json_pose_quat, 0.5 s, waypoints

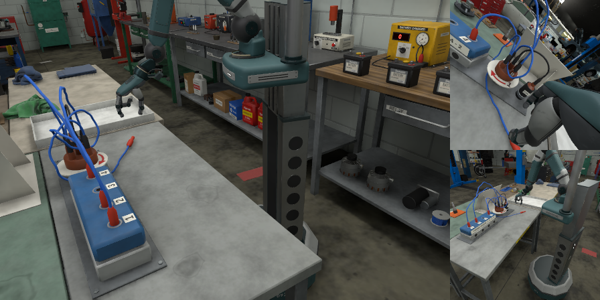R 526 70 993, 4 -2 -100, 99 15 4, 33, tips 15 14 124, 15 79 125, 6 44 74. Base. Camera 415 1296 1414, -17 -88 -45, -98 21 -5
{"arm": {"position": [0.526, 0.070, 0.993], "rotation": [0.023, 0.652, 0.758, 0.007], "gripper": 0.033, "thumb": [0.015, 0.014, 0.124], "index": [0.015, 0.079, 0.125], "middle": [0.006, 0.044, 0.074]}, "base": [0.000, 0.000, 0.000]}

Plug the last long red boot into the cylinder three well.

{"arm": {"position": [0.536, -0.049, 0.931], "rotation": [-0.089, 0.833, 0.544, 0.042]}}
